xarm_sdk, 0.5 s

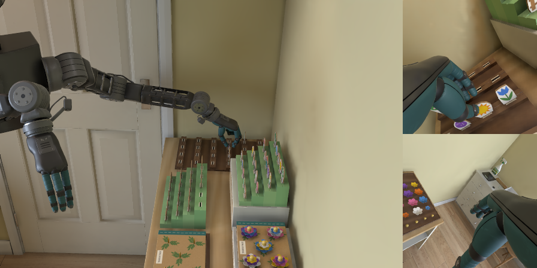R 611 69 463, 0 0 -100, 100 0 0, 96, tips 15 -12 123, 21 106 124, 4 106 125, -13 107 122. L 130 843 82, 6 10 -99, -52 -85 -12, 15, tips 15 -32 124, 24 -62 126, 6 -62 125, -10 -40 66. Base. Camera 1518 -62 1151, -74 41 -53, 48 88 1
right.set_servo_cartesian([611.2, 69.1, 463.3, -180.0, 0.0, 90.0])
right.set_gripper_position(850)
right.move_thumb(14.9, -12.0, 123.1)
right.move_index(21.1, 105.6, 124.2)
right.move_middle(3.9, 106.3, 125.3)
right.move_ring(-12.5, 106.7, 121.6)
left.set_servo_cartesian([130.0, 843.0, 82.3, -173.2, 0.3, -31.5])
left.set_gripper_position(133)
left.move_thumb(15.0, -31.8, 124.0)
left.move_index(23.5, -61.8, 125.7)
left.move_middle(6.4, -61.8, 125.3)
left.move_ring(-9.8, -40.1, 65.7)
base.move(0.0, 0.0, 0.0)

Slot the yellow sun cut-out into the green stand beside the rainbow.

right.set_servo_cartesian([611.1, 68.9, 463.0, -180.0, 0.0, 90.0])
left.set_servo_cartesian([130.6, 842.7, 55.5, -173.0, -0.2, -31.5])
left.set_gripper_position(0)
left.move_thumb(15.0, -40.1, 124.8)
left.move_index(23.6, -50.8, 125.9)
left.move_middle(6.5, -53.4, 125.4)
left.move_ring(-9.9, -40.2, 65.6)
base.move(0.1, 0.2, 0.0)
